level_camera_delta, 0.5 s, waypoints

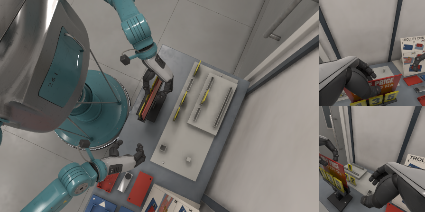R -83 1048 44, 14 81 57, 97 0 -25, 45, tips 15 17 125, 21 77 125, 4 76 125. L -6 1024 210, -25 80 -55, -95 -9 30, 22, tips 15 -28 124, 21 -65 126, 5 -65 125. Base. Camera 2100, 1 99 16, 100 -1 0

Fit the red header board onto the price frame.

R500500500t500500500 L500477501500501500525t500515500i500485500m500485500 B500500500
